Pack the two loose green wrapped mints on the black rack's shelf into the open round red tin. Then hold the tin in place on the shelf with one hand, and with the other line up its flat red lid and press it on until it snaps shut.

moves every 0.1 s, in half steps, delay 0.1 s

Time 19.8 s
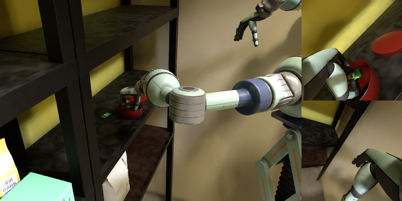C526 R606572545500600501456499590096t515488623i521606624m504606625r487607622e692531557 L473636504477597506580522445008t518470607i518438608m506455564r490458558e525583405

hold
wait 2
L501498496t499499499i500503499
L501496496t499500500i500501500
L501484496t500501500i500499500
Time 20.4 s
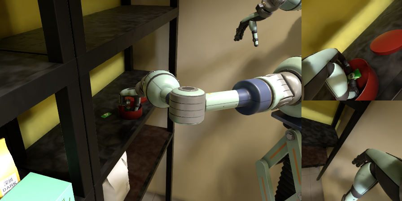C526 R606572545500600501456499590096t515488623i521606624m504606625r487607622e692531557 L473636504477597506580522445008t517470607i518438608m506455564r490458558e525583405

L501472496
L501462496500500502500t500502500i500498500
L501456496t500502500i500498500
L501460496t500505500i499494499m500501503r500501503
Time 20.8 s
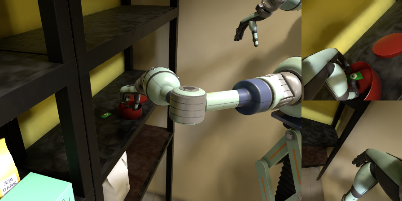C526 R606572545500600501456499590096t515488623i521606624m504606625r487607622e692531557 L473630504477597506580522445011t517472607i518436609m506455564r490458558e526582405

L501468496t500507500i499492499m500500506r500501505
L501482496t499507500i499492499m500500506r500501506
Lt499504500m500500506r500501505
hold
